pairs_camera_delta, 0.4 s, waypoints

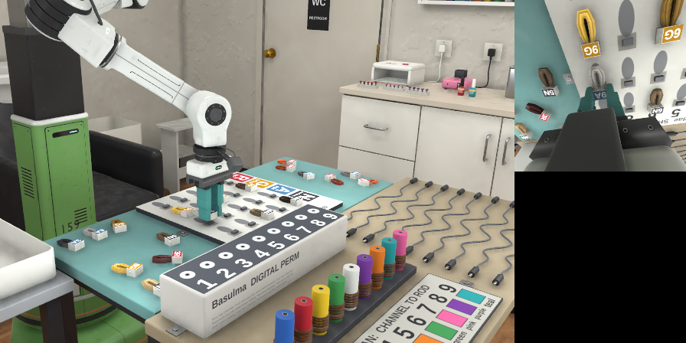R -102 89 1180, -2 95 31, 63 -23 74, 24. Base. Camera 494, 2 -95 -31

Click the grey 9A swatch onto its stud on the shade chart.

position x=+0 y=+6 z=+1 rotation rx=+0.0 ry=+0.2 rz=+0.0 grip=-24 | base forward=+0 left=+0 turn_left=+0.0
